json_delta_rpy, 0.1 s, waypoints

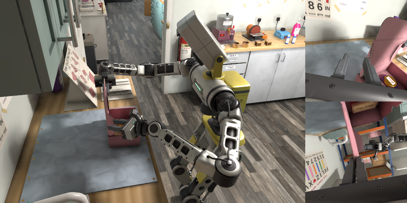R 558 -121 184, 0 98 -20, -100 0 0, 4. L 538 152 184, 79 -57 -22, -58 -81 0, 34. Base. Camera 537 993 842, -16 -82 -55, -98 19 1

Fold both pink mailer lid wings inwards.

{"right": {"position": {"x": -1.3, "y": 4.3, "z": -0.7}, "rotation": {"roll": -0.3, "pitch": 0.1, "yaw": 0.4}, "grip": 0.00}, "left": {"position": {"x": -7.1, "y": -8.0, "z": -0.9}, "rotation": {"roll": 0.1, "pitch": 0.1, "yaw": -5.2}}, "base": {"forward": -0.1, "left": 0.0, "turn_left": 0.0}}
